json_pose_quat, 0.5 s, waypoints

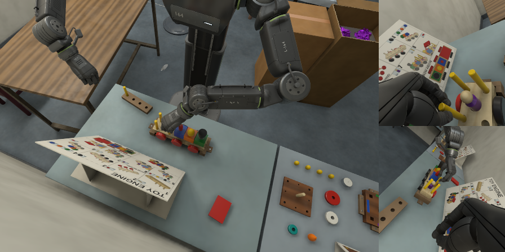R 452 -269 207, 0 0 -100, 26 97 0, 0, tips 8 38 102, 17 40 105, 6 37 57, -8 34 51, -18 33 46. L 473 48 112, 2 -4 -100, -70 71 -4, 4, tips 13 -31 104, 20 -48 105, 5 -46 105, -9 -36 47, -18 -35 43. Base. Camera 780 215 801, -44 -12 -89, -38 92 6
{"right": {"position": [0.452, -0.269, 0.207], "rotation": [0.001, -0.131, -0.991, -0.001], "gripper": 0.000, "thumb": [0.008, 0.038, 0.102], "index": [0.017, 0.040, 0.105], "middle": [0.006, 0.037, 0.057], "ring": [-0.008, 0.034, 0.051], "little": [-0.018, 0.033, 0.046]}, "left": {"position": [0.473, 0.048, 0.112], "rotation": [0.004, -0.380, 0.925, -0.022], "gripper": 0.004, "thumb": [0.013, -0.031, 0.104], "index": [0.020, -0.048, 0.105], "middle": [0.005, -0.046, 0.105], "ring": [-0.009, -0.036, 0.047], "little": [-0.018, -0.035, 0.043]}, "base": [0.000, 0.000, 0.000]}

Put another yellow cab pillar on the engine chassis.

{"right": {"position": [0.453, -0.269, 0.207], "thumb": [0.010, 0.039, 0.102], "index": [0.018, 0.040, 0.105], "little": [-0.018, 0.034, 0.046]}, "left": {"position": [0.473, 0.048, 0.108], "rotation": [0.005, -0.380, 0.925, -0.016], "gripper": 0.000, "thumb": [0.015, -0.042, 0.100], "index": [0.019, -0.042, 0.103], "middle": [0.005, -0.043, 0.104], "ring": [-0.009, -0.035, 0.047], "little": [-0.018, -0.034, 0.043]}}
